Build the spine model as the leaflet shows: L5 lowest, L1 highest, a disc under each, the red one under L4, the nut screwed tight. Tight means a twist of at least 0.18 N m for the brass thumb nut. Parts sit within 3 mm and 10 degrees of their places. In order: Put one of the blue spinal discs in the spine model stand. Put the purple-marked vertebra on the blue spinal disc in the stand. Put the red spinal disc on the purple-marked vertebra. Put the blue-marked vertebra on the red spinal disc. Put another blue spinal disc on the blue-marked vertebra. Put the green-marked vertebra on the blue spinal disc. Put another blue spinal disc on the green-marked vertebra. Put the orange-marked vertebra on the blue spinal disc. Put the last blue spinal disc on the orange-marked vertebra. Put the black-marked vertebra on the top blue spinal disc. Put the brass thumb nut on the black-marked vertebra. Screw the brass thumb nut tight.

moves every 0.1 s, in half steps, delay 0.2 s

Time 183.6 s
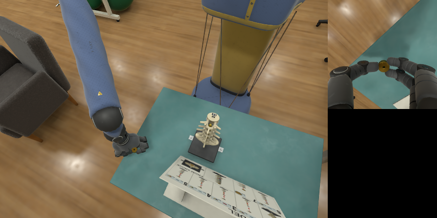C560 R442701309501600500594499534015t500481658i515519660m485517659e424557401

hold
hold
R503486501
R505470502
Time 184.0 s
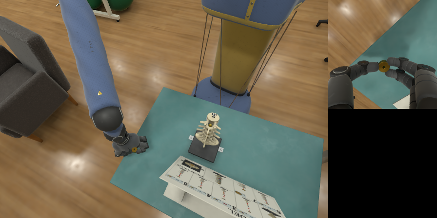C560 R442701309501600500594499534015t500481657i515520660m485517659e424557401

R517446504
R529428507e501454502
R543414510
R556410515
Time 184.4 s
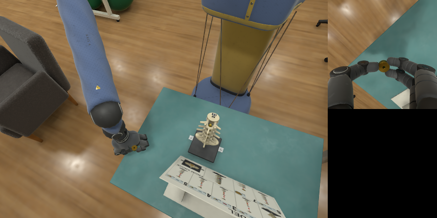C560 R444694309500600500594500534015t500481657i515520660m485517659e423553402

R562414517
R565412514
R565414516e510450498
R567412515
